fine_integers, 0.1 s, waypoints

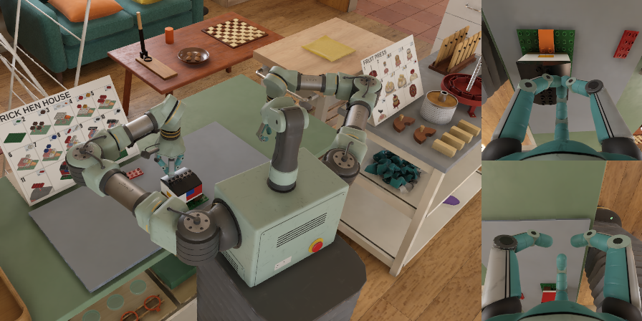R 443 -318 951, 0 0 -100, -93 38 0, 31, tips 0 -24 132, 20 12 133, -20 12 133. L 457 77 961, 4 4 -100, 78 62 6, 0, tips 0 6 145, 6 -4 143, -6 -4 143. Base. Camera -549 553 1965, 61 -46 -65, -56 -83 6
44288,-31823,95146,-17528,26067,-44,3130,0,-2388,13246,2050,1185,13265,-2027,1169,13256,45725,7687,96125,13515,28169,844,0,0,582,14480,638,-413,14303,-635,-392,14329,0,0,0

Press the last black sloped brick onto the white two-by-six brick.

44272,-31747,95095,-17684,26048,-205,3071,0,-2306,13200,2057,1195,13258,-2040,1168,13249,45656,7675,94770,13529,28182,649,0,0,-278,13978,-149,80,13809,144,80,13808,6,-10,-12
